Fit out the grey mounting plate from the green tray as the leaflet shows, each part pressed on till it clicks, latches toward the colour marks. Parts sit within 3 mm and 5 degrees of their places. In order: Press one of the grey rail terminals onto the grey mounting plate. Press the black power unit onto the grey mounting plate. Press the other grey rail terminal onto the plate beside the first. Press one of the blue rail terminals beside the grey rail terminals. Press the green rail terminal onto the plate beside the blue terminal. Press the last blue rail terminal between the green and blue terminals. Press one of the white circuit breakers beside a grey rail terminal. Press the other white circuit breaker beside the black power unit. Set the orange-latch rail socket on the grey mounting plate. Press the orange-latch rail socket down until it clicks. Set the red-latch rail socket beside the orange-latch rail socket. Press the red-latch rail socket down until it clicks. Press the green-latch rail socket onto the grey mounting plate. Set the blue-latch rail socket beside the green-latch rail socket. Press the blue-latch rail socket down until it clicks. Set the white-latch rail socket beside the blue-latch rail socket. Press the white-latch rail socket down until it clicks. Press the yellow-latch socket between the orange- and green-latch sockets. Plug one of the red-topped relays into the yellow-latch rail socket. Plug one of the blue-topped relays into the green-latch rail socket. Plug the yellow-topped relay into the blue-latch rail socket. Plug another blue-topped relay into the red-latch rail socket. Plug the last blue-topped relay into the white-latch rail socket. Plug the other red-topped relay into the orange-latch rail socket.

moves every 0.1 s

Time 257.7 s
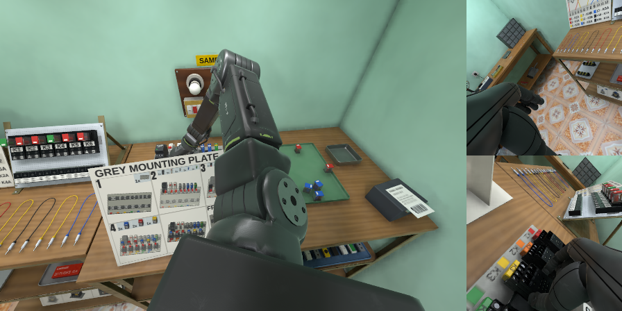C542 R448638379497600499401497487014t512521604i513557605m506538552r491536547l482535543e504536354 L376559195500600500597500474081t513510603i518411604m503410605r489410602l476412586e439521124 E425543

hold
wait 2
R501498499t502523492i504477491
Rt500509498i501491498
R501497499t500499500i499500500
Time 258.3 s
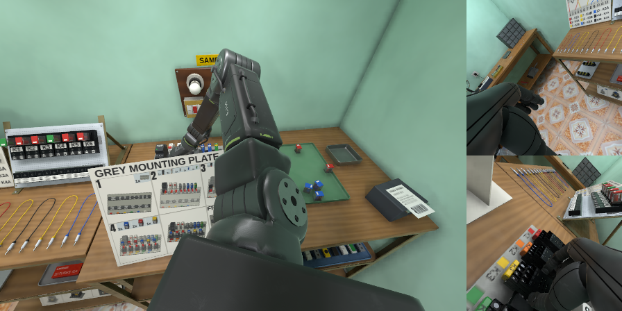C542 R448637378497600499401497488014t512521604i514557605m506538552r491536547l482535543e505535354 L376559195500600500597500474081t513510603i518411604m503410605r489410602l476412586e439521124 E425543

R501496499500499500500t500499500i499501500
R501492499t500499500i500502500
R501489499t500498500i500502500
R501486499500500499500t500495500i500504500m500500501r500500501l500500501
